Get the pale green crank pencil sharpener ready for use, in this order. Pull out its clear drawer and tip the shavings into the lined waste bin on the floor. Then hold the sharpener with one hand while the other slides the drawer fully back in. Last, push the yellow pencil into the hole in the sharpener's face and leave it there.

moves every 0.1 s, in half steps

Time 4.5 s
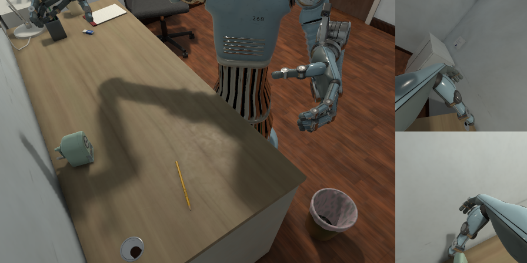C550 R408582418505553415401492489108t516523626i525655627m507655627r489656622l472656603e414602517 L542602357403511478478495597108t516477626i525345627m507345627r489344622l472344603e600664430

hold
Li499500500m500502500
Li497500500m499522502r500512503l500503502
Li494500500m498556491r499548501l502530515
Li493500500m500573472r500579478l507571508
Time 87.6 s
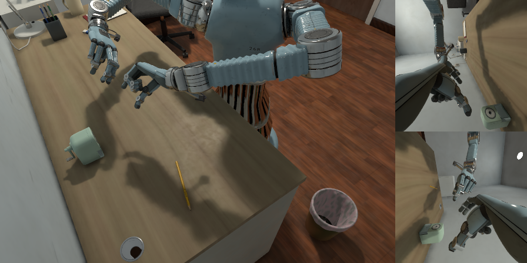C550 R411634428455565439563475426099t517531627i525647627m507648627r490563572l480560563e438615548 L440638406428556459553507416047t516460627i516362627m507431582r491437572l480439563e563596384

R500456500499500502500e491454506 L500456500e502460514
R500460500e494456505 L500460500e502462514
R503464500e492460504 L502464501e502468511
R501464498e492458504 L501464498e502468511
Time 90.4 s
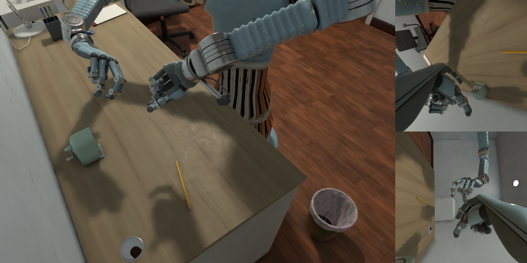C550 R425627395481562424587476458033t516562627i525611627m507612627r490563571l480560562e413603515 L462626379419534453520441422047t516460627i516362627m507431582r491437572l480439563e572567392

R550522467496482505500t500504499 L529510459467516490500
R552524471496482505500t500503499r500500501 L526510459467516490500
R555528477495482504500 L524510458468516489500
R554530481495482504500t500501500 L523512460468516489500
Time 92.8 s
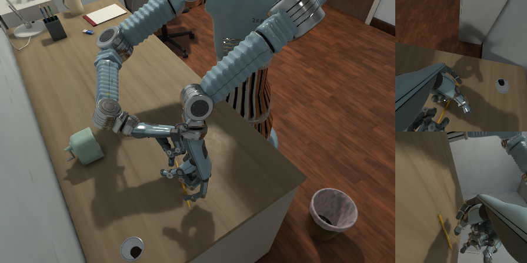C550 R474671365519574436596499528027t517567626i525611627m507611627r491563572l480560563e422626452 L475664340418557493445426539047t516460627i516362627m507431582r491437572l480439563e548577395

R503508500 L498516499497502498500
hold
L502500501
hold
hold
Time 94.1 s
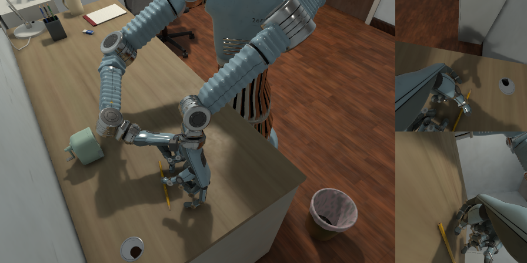C550 R473679364519574436596499528027t517567626i525611627m507611627r491563572l480560563e425629451 L475671339419558493444427540047t516460627i516362627m507431582r491437572l480439563e545584395

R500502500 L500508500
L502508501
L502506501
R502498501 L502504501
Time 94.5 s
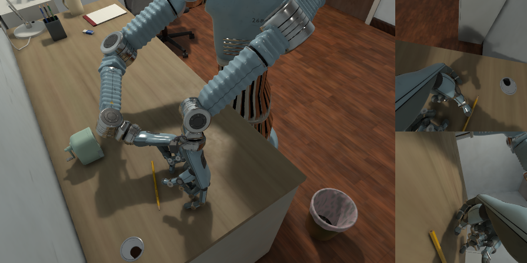C550 R473680364519574436596500528027t517567626i525611627m507611627r491563572l480560563e425630451 L475673339419558493444427540047t516460627i516362627m507431582r491437572l480439563e545585395

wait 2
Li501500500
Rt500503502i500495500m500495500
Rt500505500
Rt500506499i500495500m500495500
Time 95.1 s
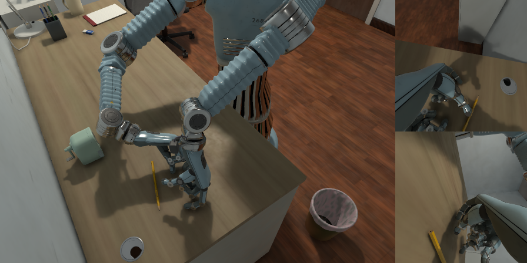C550 R473679364519574436596500528021t517570628i526607627m507607627r491563572l480560563e425629451 L475673339419558493444427540047t516460627i517362628m507431582r491437572l480439563e545585395

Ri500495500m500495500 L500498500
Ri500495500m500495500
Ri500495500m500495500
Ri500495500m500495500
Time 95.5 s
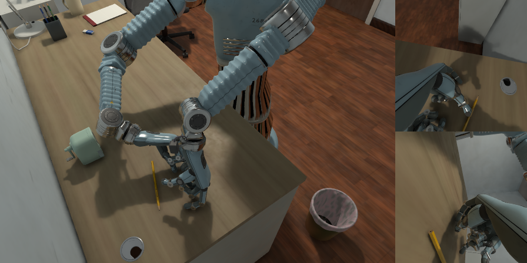C550 R473679364519574436596500528009t517576627i526601627m507602627r491563572l480560563e425629451 L475673339419558493444427540047t516460627i517362628m507431582r491437572l480439563e545585395

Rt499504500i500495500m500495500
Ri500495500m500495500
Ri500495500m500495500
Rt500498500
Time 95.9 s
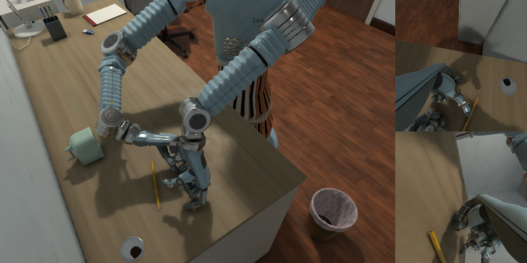C550 R473679364519574436596500528000t516579626i526595627m507595627r491563572l480560563e425629451 L475673339419558493444427540047t516460627i517362628m507431582r491437572l480439563e545585395

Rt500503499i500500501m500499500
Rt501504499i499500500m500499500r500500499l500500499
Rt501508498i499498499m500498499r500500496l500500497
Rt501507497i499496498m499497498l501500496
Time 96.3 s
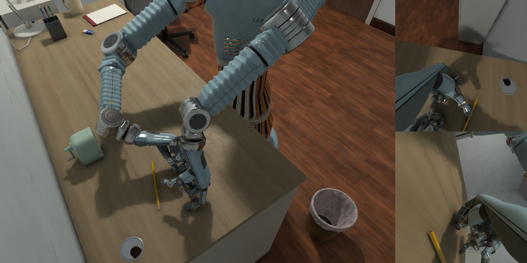C550 R473679364519574436596500528000t516582626i525594627m507593627r491563570l479560562e425629451 L475673339419558493444427540047t516460627i517362628m507431582r491437572l480439563e545585395

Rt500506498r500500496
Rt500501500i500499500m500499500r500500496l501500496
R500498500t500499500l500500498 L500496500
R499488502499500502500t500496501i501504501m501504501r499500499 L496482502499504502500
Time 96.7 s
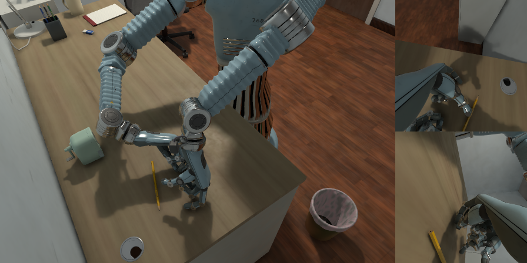C550 R473679364519574436596500528000t516582625i525593627m507593627r491562565l479561557e425629451 L475673339419558493444427540047t516460627i517362628m507431582r491437572l480439563e545585395

R496476502t500490502i502511501m500512501r499500503l501500502 L492468504496508502500
R492468501500500503500t500487501i501516500m500513500l501499504 L482470507493512502500
R484466501500500503500i500514500m500514500r500500503l501499504 L474480508490518503500
R472476501499502504500t500493500r500500503l501500502 L467492510485524504500
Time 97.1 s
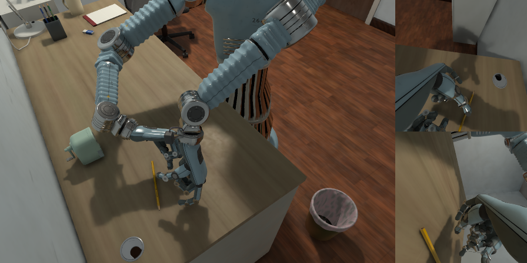C550 R471674364517574436596501528021t516570627i526608628m507607627r491562569l479560560e423626452 L471668340418557497449428548047t516460627i517362628m507431582r491437572l480439563e545581396

R459486501497502508500t500497500i499503500r500501502l501501502 L462498511484528505500
R452494504497502508500r500501502 L459502514484528505500
R450498503498504509500t499493500 L462504511484526505500
R455502503498504509500t500499499 L467502510486524505500
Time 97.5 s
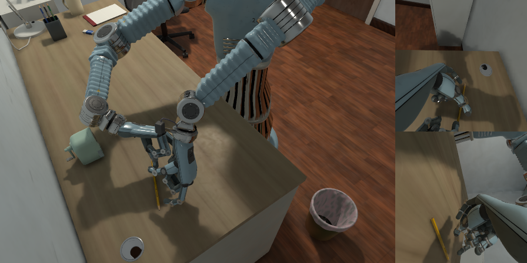C550 R462672365513574434596506526029t516566629i525611628m507611627r491563571l480561562e420623454 L463668342416554506462433564047t516460627i517362628m507431582r491437572l480439563e543581397

R460500503498504509500t501502498 L473500509489522504500e500512497
R469500501498502506500 L480500507490516503500e502516494
R476500502499502504500 L484498505493510502500e504514495
L490500503496506502500
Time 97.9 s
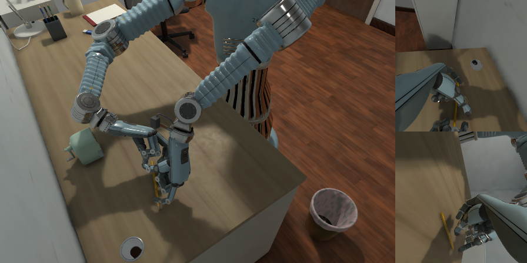C550 R453672365507574433597512523028t516566627i525611628m507611627r491563571l480561562e419621455 L457668345417553515474438574047t516460627i517362628m507431582r491437572l480439563e543584397

R497500500
hold
hold
R499512502 L500508500
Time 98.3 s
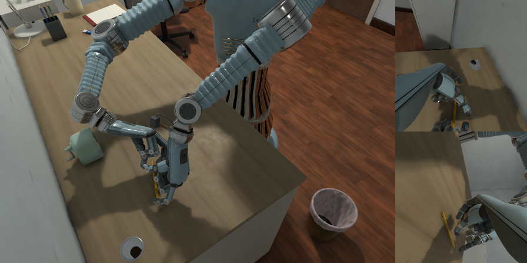C550 R453672365507574433597512523028t516567627i525611628m507611627r491563571l480561562e419621455 L457668345416553515475439575047t516460627i517362628m507431582r491437572l480439563e543584396

R499524502 L498516499
R499530502500502500500 L498520499
R502526501 L498518499
R502518501 L500514500500500500500
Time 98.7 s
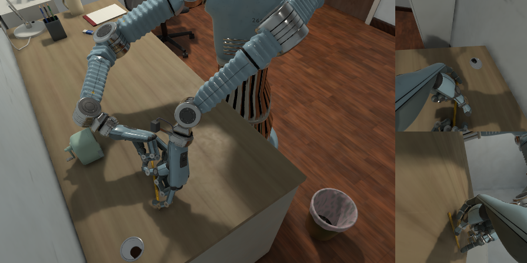C550 R453678365506574433597512522028t516567627i525611628m507611627r491563571l480561562e420623455 L456672344416553515475439575047t516460627i517362628m507431582r491437572l480439563e542588397

R500512500499502502500 L500510500
L500508500
R502500501500500500500 L500508500
L500508500
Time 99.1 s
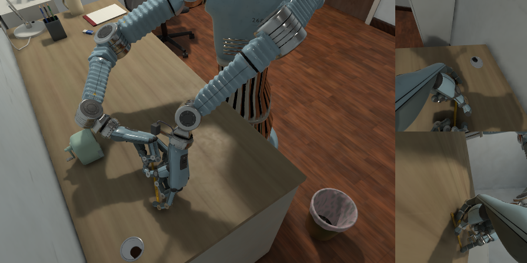C550 R453680365505574433597513521028t516567627i525611628m507611627r491563571l480561562e420624456 L456674344417553515475439575047t516460627i517362628m507431582r491437572l480439563e542590397

L502508501
Li499500500
hold
hold
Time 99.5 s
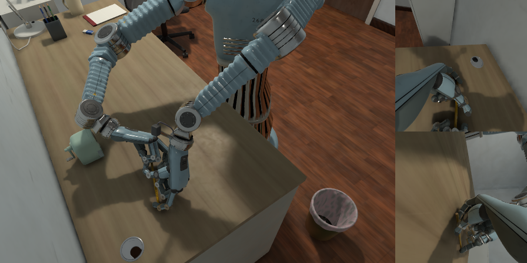C550 R453680365505574433597513522028t516567627i525611628m507611627r491563571l480561562e420624455 L456675344416553515475439575047t516460627i517363628m507431582r491437572l480439563e542590397

R500486500 L500486503i498499500
R500472500 L500472503
R499466502 L500464500
R500472503 L502468501i501500500
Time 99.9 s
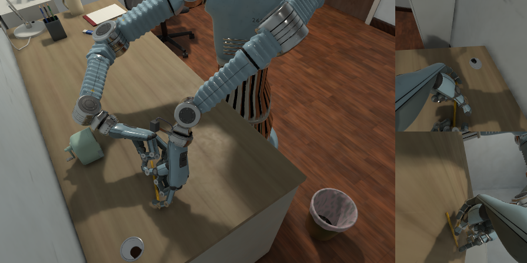C550 R453675365505574433597513522028t516567627i525611628m507611627r491563571l480561562e419622456 L456670344416553515475439575047t516460627i515362628m507431582r491437572l480439563e542587396

R502484501 L500480500
hold
L500498500
hold
hold
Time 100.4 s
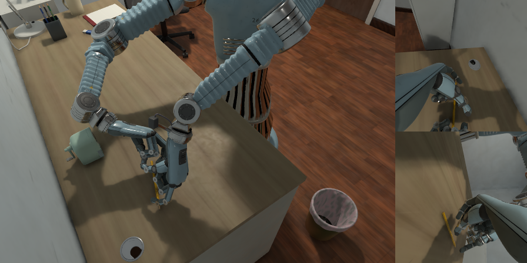C550 R453673365505574433597513522028t516567627i525611628m507611627r491563571l480561562e419621456 L456668344417553515475439575047t516460627i516362628m507431582r491437572l480439563e543585396

R500506500 L502502497505498504500
R500510500 L502504494511494506500
R502512501 L503506492516490509500
R502512501500498500500 L504508491517486510500
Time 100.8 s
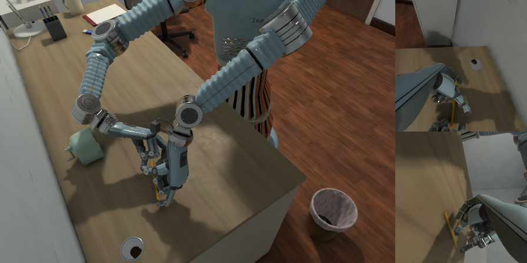C550 R453675365505574433597513522028t516567627i525611628m507611627r491563571l480561562e419622456 L456668343414548515475433569047t516460627i516362628m507431582r491437572l480439563e545588395

R502512501 L503508490519486512500
R500512500 L503508490518488513500
R500512500 L503506492514490511500
R500510500 L501504496510492507500
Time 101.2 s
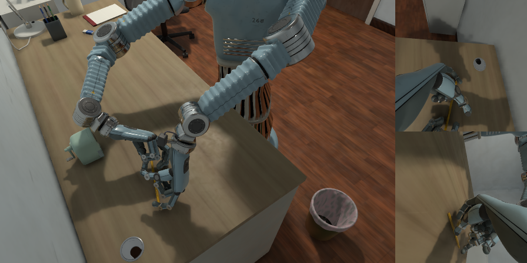C550 R453678365506574433597512523028t516567627i525611628m507611627r491563571l480561562e420623455 L456670341409539512475422557047t516460627i516362628m507431582r491437572l480439563e547593394

R500510500500498500500 L500506497
R499510502 L500510500
L502510501500500500500
L502510501
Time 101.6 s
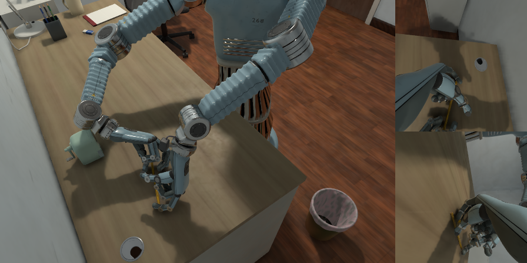C550 R452680365507574433596512523028t516567627i525611628m507611627r491563571l480561562e421624455 L456672340408537512475421555047t516460627i516362628m507431582r491437572l480439563e547596394

L500508500
R502500501 L500506500
L502504501
hold
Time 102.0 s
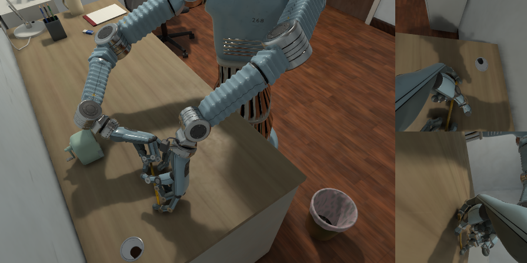C550 R453680366507574433596512523028t516567627i525611628m507611627r491563571l480561562e421624455 L456673340408537511475421556047t516460627i517363628m507431582r491437572l480439563e547597394

hold
Rt500503501i500495500m500495500 Li499498499
Rt500505500
Rt500506500i500495500m500495500 Li499497499
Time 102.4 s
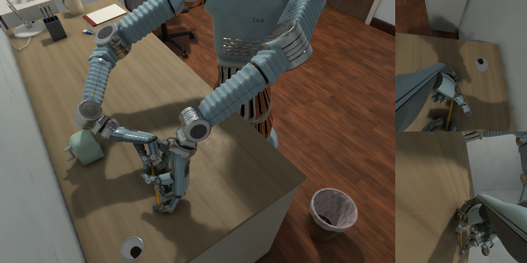C550 R453680366507574433596512523022t516569627i525608628m507608628r491563571l480561562e421624455 L456673340408538511475421556046t516460627i517364628m507431582r491437572l480439563e547597394

Ri500495500m500495500
Ri500495500m500495500
Rt500501500i500495500m500495500 Li499496499
Ri500495500m500495500
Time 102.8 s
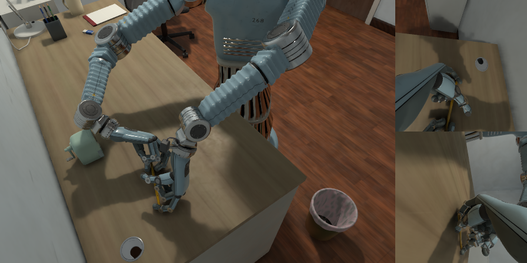C550 R453680366507574433596512523011t517574627i525602628m507602627r491563571l480561562e421624455 L456673340408538511475421556047t516460627i516363627m507431582r491437572l480439563e547597394

Rt500505500i500495500m500494500
Rt500506499i500495500m500494500
Rt500504500i500495500m500495500
Rt499495501i500500499m500499499 Li499496500
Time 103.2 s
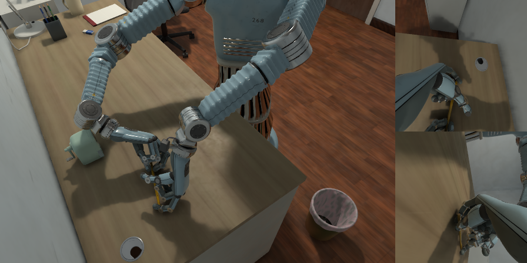C550 R453680366507574433596512523002t517577627i525596628m507597628r491563571l480561562e421624455 L456673340408537512475421556047t516460627i516363627m507431582r491437572l480439563e547597394

Rt500497500i500500499m499497498r500500498l500500498
Rt500501499i499499499m499497498r500499496l501500496
Rt501508497i499494499m499494499
Rt500506498i500494500m500494500r500500496l501500496
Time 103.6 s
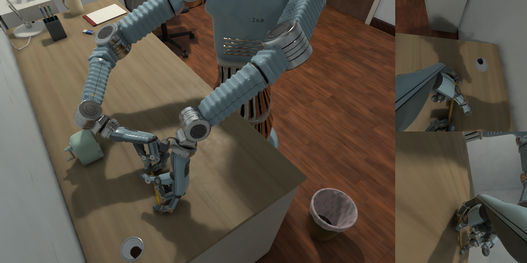C550 R453680366507574433596512523003t516575627i525594626m507595627r491562568l480561559e421624455 L456673340408538511475421556048t516460627i516362628m507431582r491437572l480439563e547596394

Rt500504499i500497500r500500496l501500497
Rm500493499r499500496l501500497
Rt501505499i500499500m499493498r499500496l500500497
Rt501506498i500498500r499500496l500500497 Li499498499
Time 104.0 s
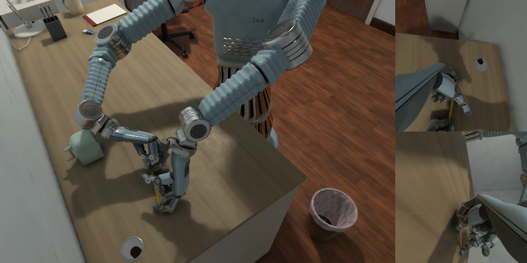C550 R453680366507574433596512524002t516574627i525591627m507594628r491562564l479561555e421624455 L456673340408538511475421556048t516460627i516362628m507431582r491437572l480439563e547596394

Rt501508497m499493497r500500496l500500497 L500502503
R501498498t501509497i499498499m499492497r500501497l500501497 L500494503
R501494498 L503484502
R500490500t501508498r499502498l500501498 L507474500
